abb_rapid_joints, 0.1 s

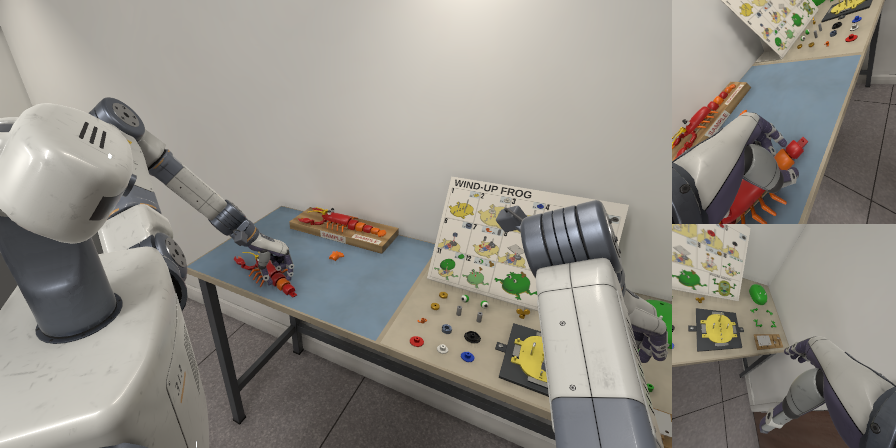R joints 93 31 -66 90 -118 94 -128, 633 -129 289, 0 0 -100, 100 0 0, 96, tips 15 -12 123, 21 106 124, 4 106 125, -13 107 122, -28 104 102. L joints 22 125 -72 123 21 6 87, 308 501 47, 1 -15 -99, -100 -6 0, 22, tips 15 -21 125, 15 -74 126, 7 -44 74, -10 -40 66, -22 -39 59. Torso joints 601. Base. Camera 228 -386 685, 24 85 -48, 96 -29 -3
T_ROB_R: MoveAbsJ [93.2,31.2,-66.3,90.5,-118.4,94.2,-127.8], vmax, fine, tool0;
T_ROB_R: g_MoveTo 96.0;
T_ROB_R: Set_thumb [14.9,-12.0,123.1];
T_ROB_R: Set_index [21.1,105.6,124.2];
T_ROB_R: Set_middle [3.9,106.3,125.3];
T_ROB_R: Set_ring [-12.5,106.7,121.6];
T_ROB_R: Set_little [-28.1,104.4,102.2];
T_ROB_L: MoveAbsJ [21.6,125.5,-72.3,122.9,21.3,6.3,86.8], vmax, fine, tool0;
T_ROB_L: g_MoveTo 22.5;
T_ROB_L: Set_thumb [15.2,-21.3,124.5];
T_ROB_L: Set_index [14.6,-73.9,126.5];
T_ROB_L: Set_middle [6.6,-43.6,74.2];
T_ROB_L: Set_ring [-9.6,-40.1,65.7];
T_ROB_L: Set_little [-21.5,-38.8,59.2];
Set_torso [601.0];
Set_base [0.0,0.0,0.0];

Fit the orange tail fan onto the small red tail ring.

T_ROB_R: MoveAbsJ [93.2,31.1,-66.4,90.3,-118.5,94.1,-127.9], vmax, fine, tool0;
T_ROB_L: MoveAbsJ [7.5,123.0,-59.1,111.9,16.9,16.7,87.9], vmax, fine, tool0;
T_ROB_L: g_MoveTo 23.3;
T_ROB_L: Set_thumb [14.5,-20.6,124.5];
T_ROB_L: Set_index [14.4,-73.6,125.6];
T_ROB_L: Set_middle [6.6,-43.6,73.6];
T_ROB_L: Set_ring [-9.7,-40.5,65.6];
T_ROB_L: Set_little [-21.4,-38.8,59.2];
Set_base [-0.1,-0.1,0.0];
